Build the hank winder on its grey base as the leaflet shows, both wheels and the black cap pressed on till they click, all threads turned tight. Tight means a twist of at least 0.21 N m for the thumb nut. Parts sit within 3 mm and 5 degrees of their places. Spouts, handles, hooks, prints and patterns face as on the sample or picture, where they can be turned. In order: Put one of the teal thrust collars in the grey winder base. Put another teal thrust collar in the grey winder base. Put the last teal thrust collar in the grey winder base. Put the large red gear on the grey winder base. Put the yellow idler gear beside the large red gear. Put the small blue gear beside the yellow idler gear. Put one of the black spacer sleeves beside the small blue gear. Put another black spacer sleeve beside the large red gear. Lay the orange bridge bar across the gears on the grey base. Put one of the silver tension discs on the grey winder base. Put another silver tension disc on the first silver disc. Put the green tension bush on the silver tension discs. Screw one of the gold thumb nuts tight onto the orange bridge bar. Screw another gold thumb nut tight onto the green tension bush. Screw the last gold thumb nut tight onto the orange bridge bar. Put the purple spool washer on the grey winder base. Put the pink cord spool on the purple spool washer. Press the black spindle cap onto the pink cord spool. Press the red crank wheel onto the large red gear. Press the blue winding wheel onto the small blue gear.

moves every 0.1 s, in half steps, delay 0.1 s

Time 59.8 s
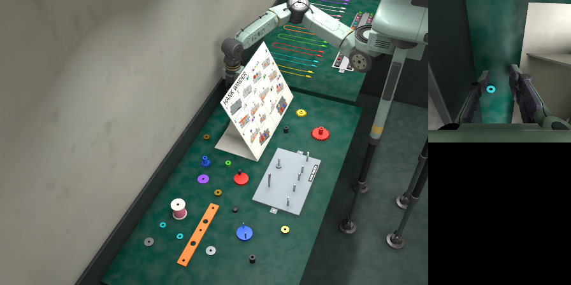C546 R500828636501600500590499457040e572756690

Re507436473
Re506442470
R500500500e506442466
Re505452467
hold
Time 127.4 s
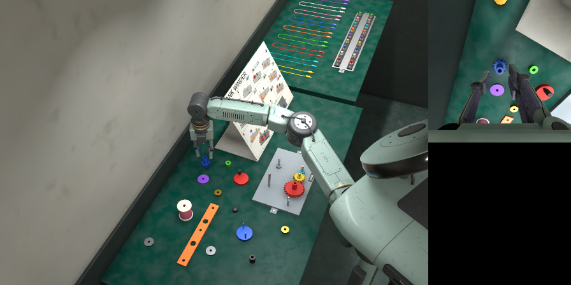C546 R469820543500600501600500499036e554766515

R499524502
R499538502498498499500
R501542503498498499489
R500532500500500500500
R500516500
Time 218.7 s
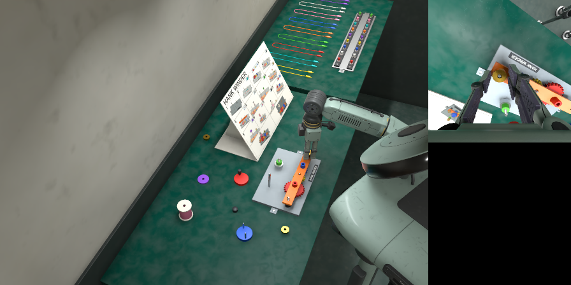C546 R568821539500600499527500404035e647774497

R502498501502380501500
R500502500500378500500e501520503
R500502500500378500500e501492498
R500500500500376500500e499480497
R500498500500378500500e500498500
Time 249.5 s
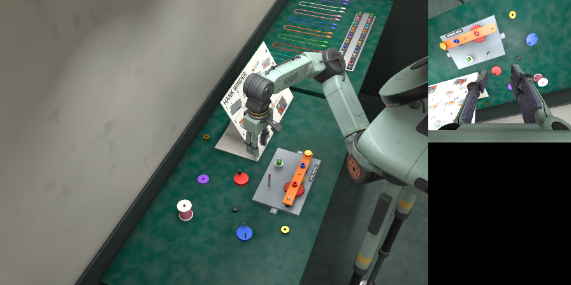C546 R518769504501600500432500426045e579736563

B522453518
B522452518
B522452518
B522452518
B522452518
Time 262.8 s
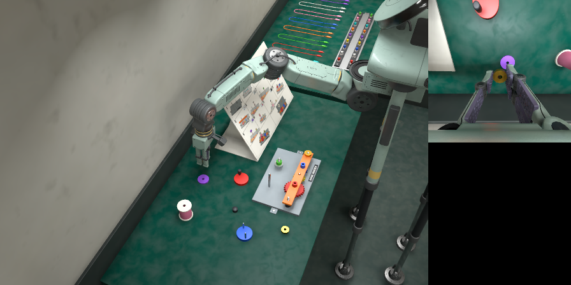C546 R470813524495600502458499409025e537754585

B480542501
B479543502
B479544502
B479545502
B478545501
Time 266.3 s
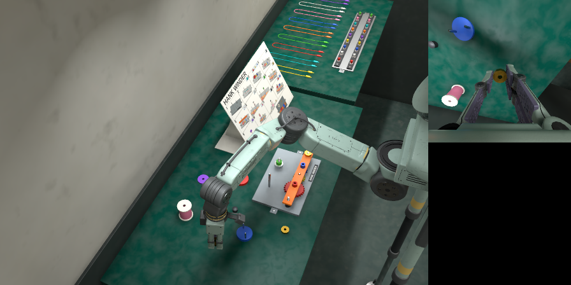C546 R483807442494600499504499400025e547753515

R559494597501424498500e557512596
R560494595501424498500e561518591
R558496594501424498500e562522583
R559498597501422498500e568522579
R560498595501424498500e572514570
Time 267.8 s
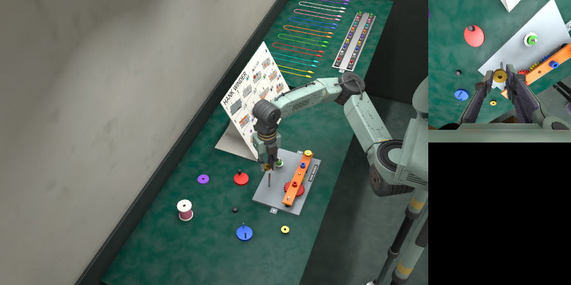C546 R529807517504600496587499549025e608762561

R556520589500428500500e585494506
R538530564500446500500e559504504
R521534537502468501500e535512504
R509532515503486499500
R503520503
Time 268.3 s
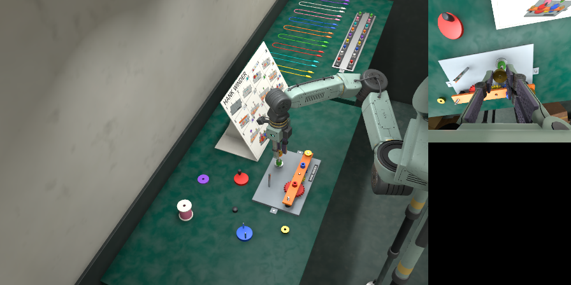C546 R540814533505600498556499583025e622764563

R500512500
hold
hold
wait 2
R501502498
R501504498
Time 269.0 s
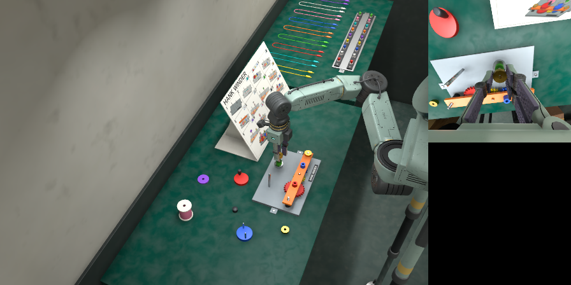C546 R540816534505600499555498583025e622765563

R501508498
R500510500
R500512500
R500512500
R500510500
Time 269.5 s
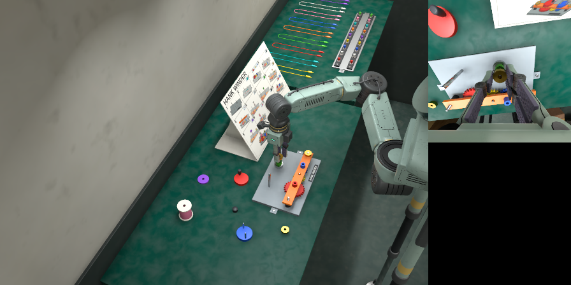C546 R540819533505600499555498583025e622767563

R500510500
R500512500
hold
R500500500
hold
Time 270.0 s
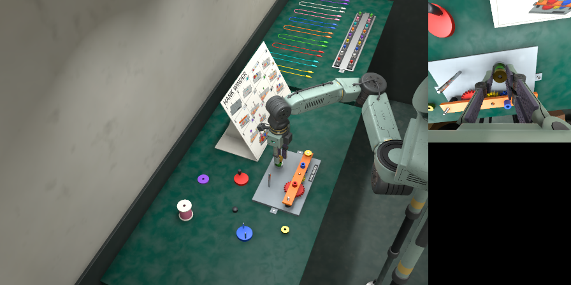C546 R540820533505600499555498583025e622768563

hold
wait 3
R500500500498548499500
R500500500498596499500e512482497
R500500500500622500500
R500500500500622500500e523466492
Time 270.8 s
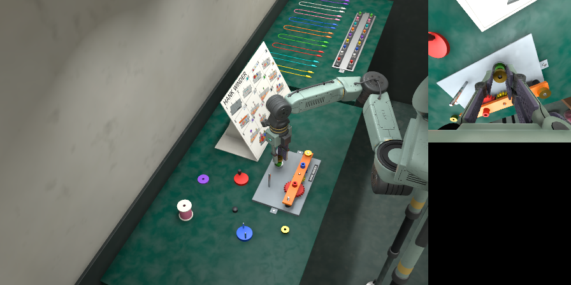C546 R540820534504600496591498542025e624765563

R500500500500622500500
R500500500500624500500e520462489
R500500500500622500500
R500500500500624500500e517458486
R500500500500624500500e511484494
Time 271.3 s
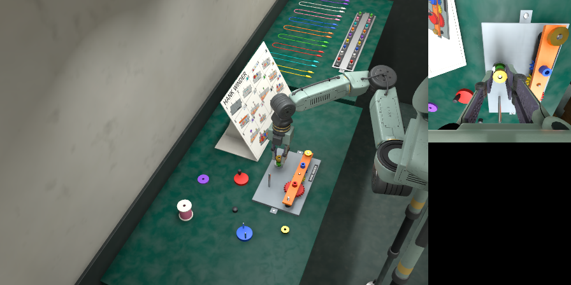C546 R540821534498600495579499439025e629756560

R500500500500624500500
R500500500500620500500e508504501
R500498500500622500500
R500498500500622500500e501508503
R500498500500624500500
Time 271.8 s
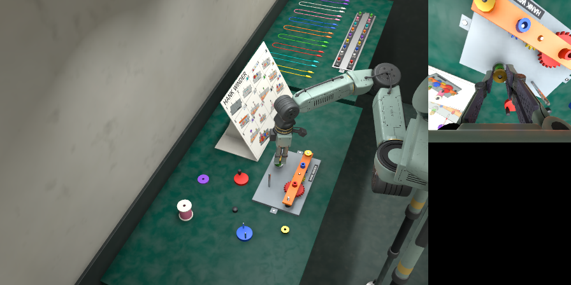C546 R540821534495600500482499402025e630755559

R500498500500626500500e492506503
R500498500500622500500
R500498500500622500500e487510505
R498498499500624500500
R498498499500622500500e483508504
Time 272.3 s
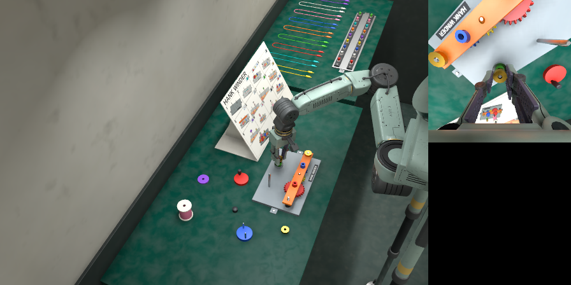C546 R540821533497600504404499473025e627755560

R498498499502624501500
R498498499502624501500
R500498500500614500500
R500498500500576500500
R500498500500530500500
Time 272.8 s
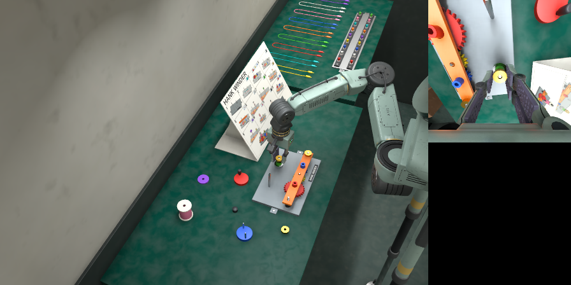C546 R540821533502600505423499564025e624752559

R500498500500506500500
hold
R500498500500500500510
R499498502495500502500
R499500502490492504500
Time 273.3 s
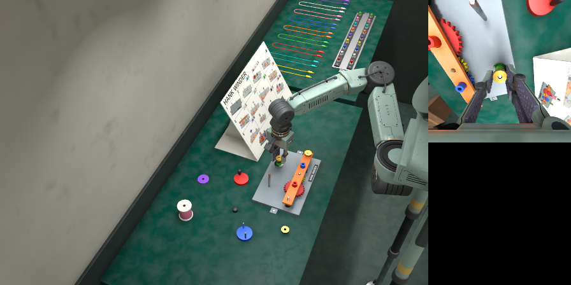C546 R540821533502600504425499566025e625752559

R499500502492452503500
R499500502497408501500e502536512
R500500500500384500500
R500500500500378500500e496534509
R500502500500376500500
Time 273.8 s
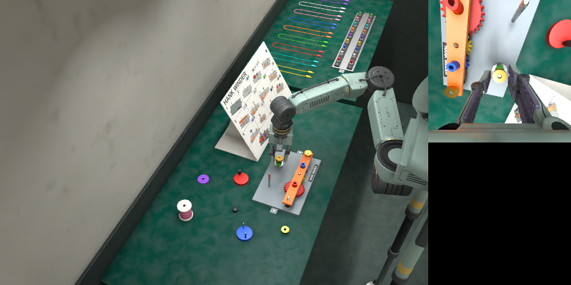C546 R540821533500600500400500495035e626761562

R500500500501378498500e494532508
R500500500501378498500
R498500499500378500500e493530506
R500502500500376500500
R500500500500378500500e494528504
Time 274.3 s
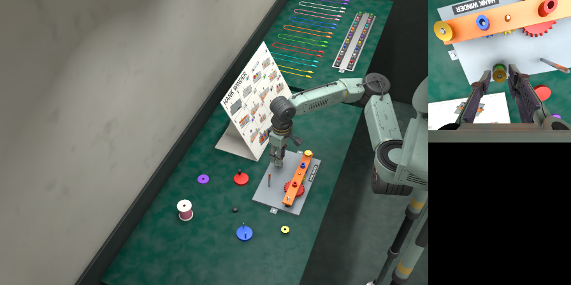C546 R540821534500600500458500409035e625770564

R500500500500376500500
R500500500500380500500e497520503
R500500500500378500500e497512501
R500500500502378501500e501488498
R500500500500378500500e503490499
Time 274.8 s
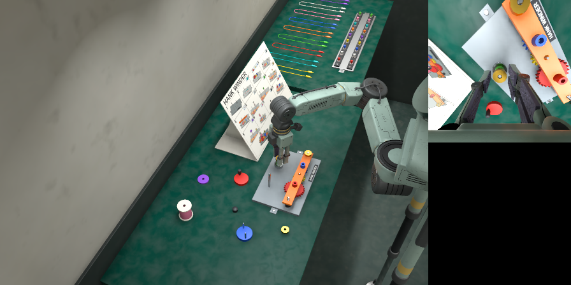C546 R540821533500600500562500421035e624774564

R500500500500378500500
R500502500500378500500e496508500
R500500500500376500500e503488499
R501498498500380500500e498492499
R500500500500378500500
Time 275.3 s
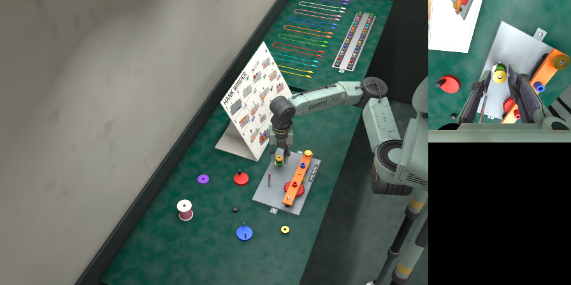C546 R540821533500600500598500518035e624773564

R500502500500376500500e498498499
R500500500500378500500e507484499
R500498500500378500500
R500500500499384502465e499518502
R500502500500410500500
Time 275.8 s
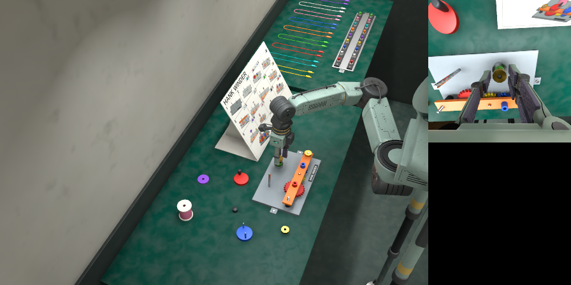C546 R540821533500600500529500596035e624775564

R500498500500444500500
R500500500500474500500
R500500500500492500500
hold
hold
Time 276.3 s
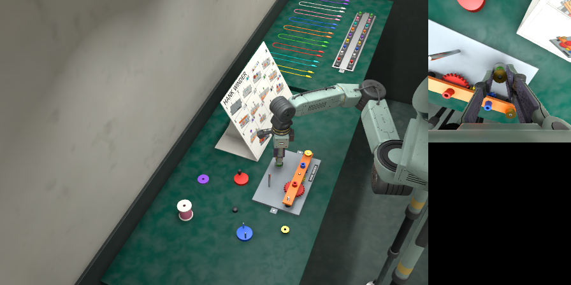C546 R540821533500600500503500600025e623777564

hold
hold
R501500503500550500500e507486499
R501500503500600500500
R502500501500626500500e506472496
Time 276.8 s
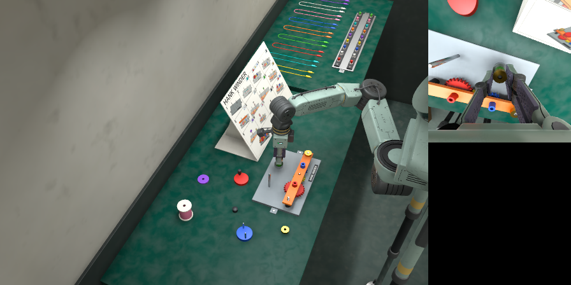C546 R540821533500600499536501593025e624775564

R502500501500628500500
R502498501500626500500e504470495
R502498501501628498500e507462494
R502498501500628500500
R502498501500628500500e506462492
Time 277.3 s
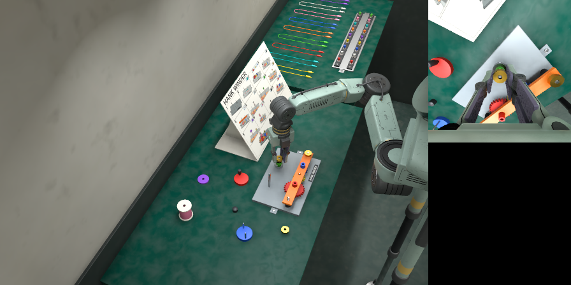C546 R540821534499600500600501507025e626767563

R500498500501626498500
R501498498500626500500e502460490
R501498498500624500500
R501498498498626499500e503458488
R501498498498628499500
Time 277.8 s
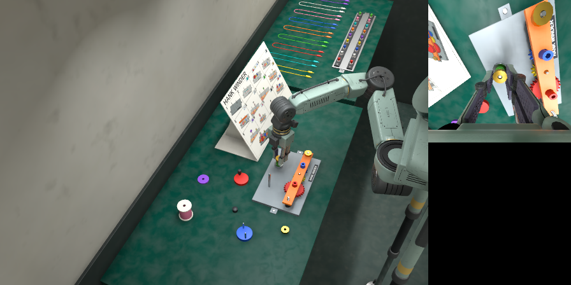C546 R540821534500600500550500414025e627758561

R501498498500628500500e499490497
R500498500500624500500
R498498499500626500500e500498500
R498498499500626500500e498498499
R498498499499624502500
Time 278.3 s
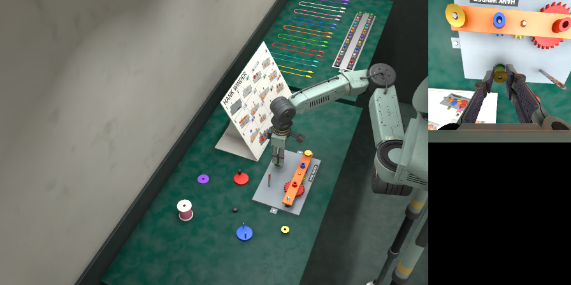C546 R540821534500600500443501418025e626755560

R498498499500624500500e499504502
R498498499500628500500
R498498499499626502500e501510503
R497498501500626500500
R497498501500624500500
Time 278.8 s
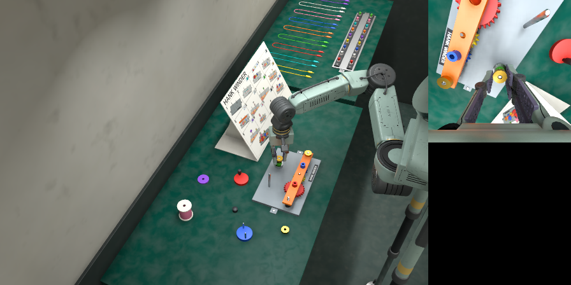C546 R540821533501600500401501516025e626755560

R499498502502616501500
R499498502502578501500
hold
R499498502500506500500
hold
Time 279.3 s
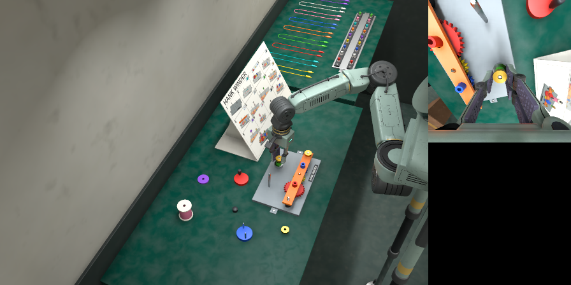C546 R540821533501600499425501566025e626751558

hold
R499498502502500501510
R499498502502492501500
R499498502500450500500e500512504
R500498500500406500500
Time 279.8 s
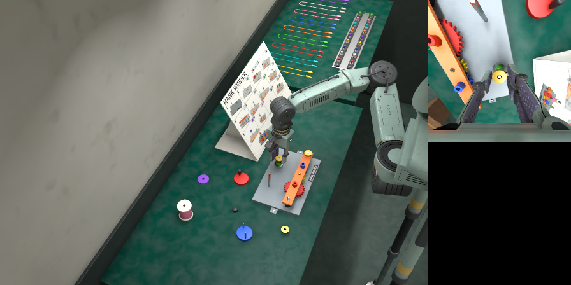C546 R540821534500600500417500556035e626752559

R500502500500382500500e498540514
R500502500500378500500
R500500500500376500500e495538511
R500500500500378500500
R500500500500378500500e497530507
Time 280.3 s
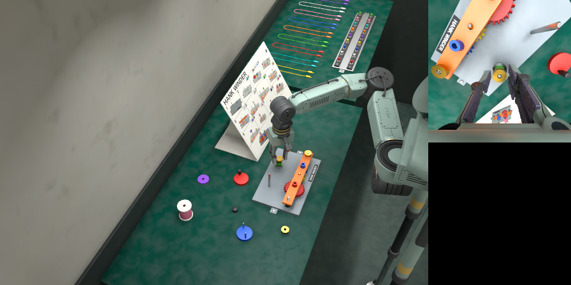C546 R540821534500600500412500453035e626763562

R500502500500378500500
R500500500501378498500e495526507
R501500498500378500500
R500500500502378501500e496528505
R500502500500378500500
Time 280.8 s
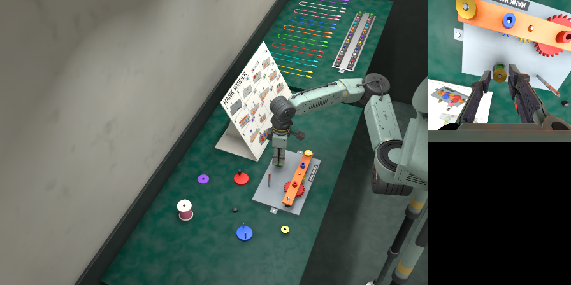C546 R540821533500600500501500400035e625771564

R500500500500376500500e492528503
R500500500500378500500
R500500500500378500500e498496499
R500500500500378500500e505478498
R500500500502378501500
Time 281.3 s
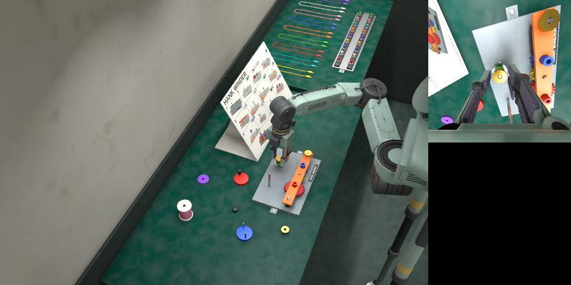C546 R540821534500600500589500455035e624773564

R500500500500378500500e495518502
R500500500500378500500e503492499
R500500500500378500500e501486498
R501500498500376500500e502502501
R500500500500378500500
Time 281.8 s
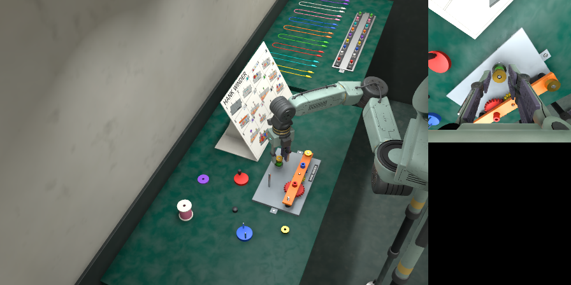C546 R540821533500600500581500559035e624774564

R500500500500380500500e504492500
R500498500500386500465e501486498
R500498500500410500500
R500502500500442500500e497512501
R500502500500472500500
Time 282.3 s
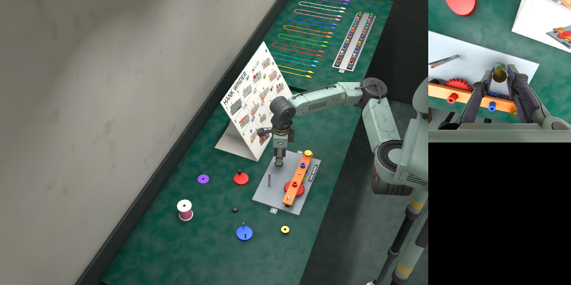C546 R540821533500600500508500600026e624775564

R500500500
hold
hold
hold
hold
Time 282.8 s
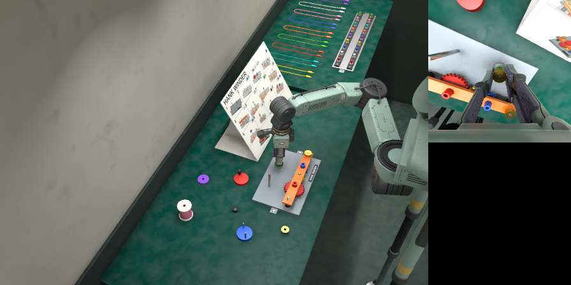C546 R540821533500600500504500600025e624775564

R500500500500550500500e507484499
R500500500500600500500
R500500500500624500500e508472497
R500500500500624500500
R500500500500624500500e509466495
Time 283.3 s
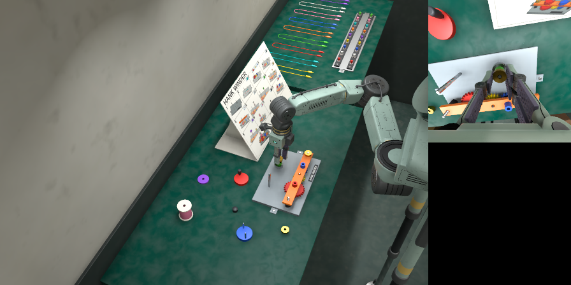C546 R540821533500600500573500568025e625770564

R500500500500626500500
R500500500500628500500e506462492
R500500500500626500500
R500500500500626500500e504464491
R500500500500626500500e505460489
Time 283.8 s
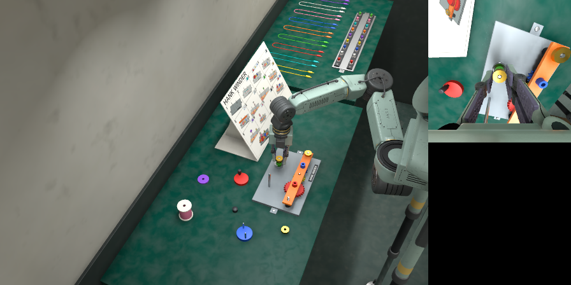C546 R540821533500600500593500463025e626761562

R500500500500626500500
R500500500500626500500e501482494
R500500500500624500500e501494498
R500500500500626500500
R500500500500624500500e500500500
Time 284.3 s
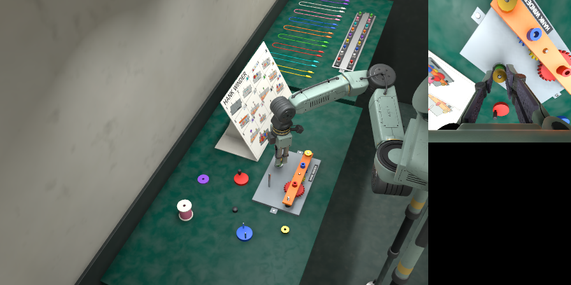C546 R540821533500600500508500400025e627755560

R500500500500628500500
R500498500500624500500e499506502
R500498500500624500500
R500498500500626500500e499502502
R500498500500626500500e499504502
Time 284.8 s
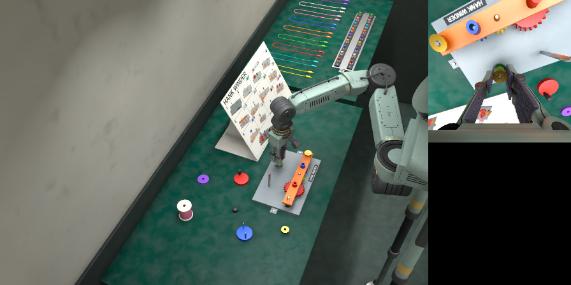C546 R540821533500600500413500450025e627755560

R500498500500626500500
R500498500500626500500e499506502
R500498500500626500500
R500498500500618500500
R500498500500574500500
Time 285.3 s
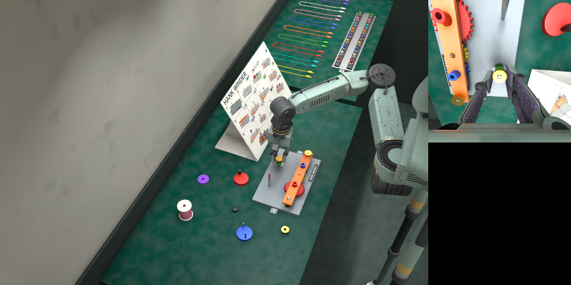C546 R540821533500600500417500555025e626754560

R500498500500530500500
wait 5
R500496500
hold
hold
R500496500500498500510
R499498502500492500500
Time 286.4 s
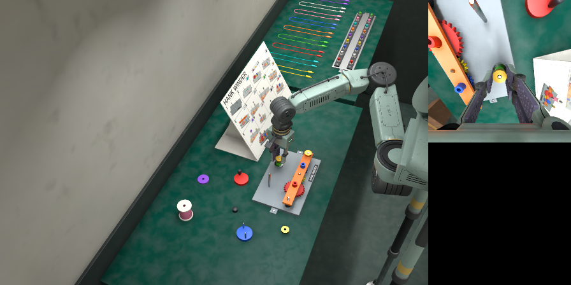C546 R540821533500600500425500566025e627753559

R499498502500452500500e500512504
R500502500500406500500
R501502498500384500500e495538511
R501500498500380500500
R500500500500376500500e496534509
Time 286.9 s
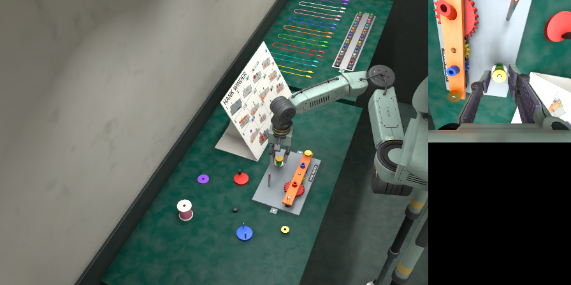C546 R540821534500600500400500506035e626761562

R500500500500378500500
R500500500501380498500e492532508
R500500500501376498500e495528507
R500500500500378500500
R500500500500376500500e498528506
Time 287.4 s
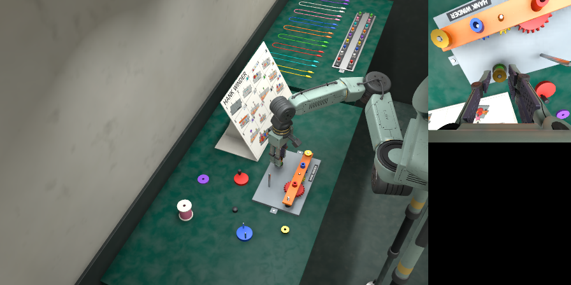C546 R540821534500600500449500414035e625769563

R500502500500378500500
R500500500500380500500e492526503
R500500500500378500500
R500500500500376500500e500500500
R500500500500376500500e505482498
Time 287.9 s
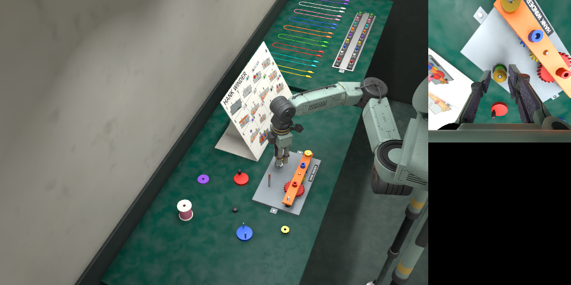C546 R540821534500600500553500415035e624775564

R500500500502380501500
R500500500500376500500e497520503
R500500500500380500500e503490499
R500500500500378500500e505480498
R500500500500378500500
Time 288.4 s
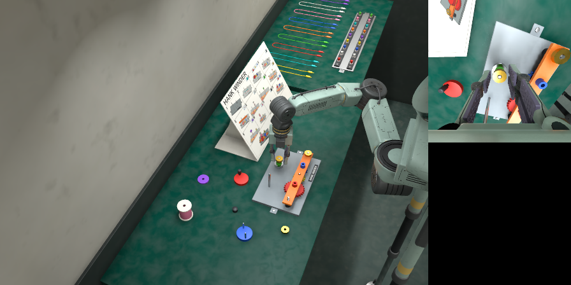C546 R540821534500600500600500508035e624773564

R500500500500378500500e497522503
R500500500500376500500e504492500
R500500500500378500500e501484498
R500500500500382500465
R500500500500410500500e499514502
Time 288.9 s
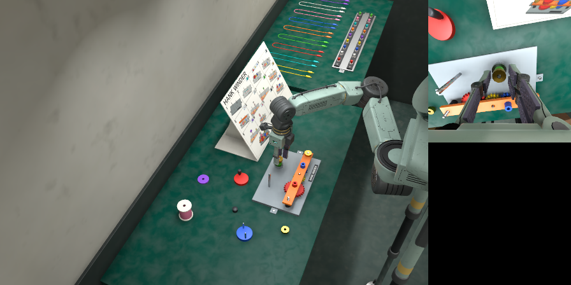C546 R540821534500600500539500592035e624774564

R500500500500442500500
R500498500500474500500
hold
hold
R499498502500550500500
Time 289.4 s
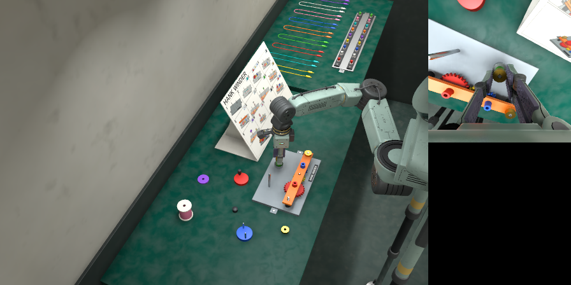C546 R540821533500600500503500600025e624776564

R499498502500600500500e505478498
R499498502500628500500
R499498502502628501500e506468496
R499498502502628501500e507464494
R499498502500626500500
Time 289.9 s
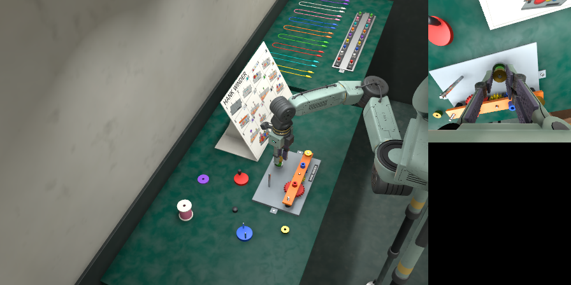C546 R540821533500600500580500560025e625769564

R501498503500628500500e506462492
R501498503500624500500
R501498503500628500500e504462491
R501498503501628498500e502460490
R501498503501624498500e503456488
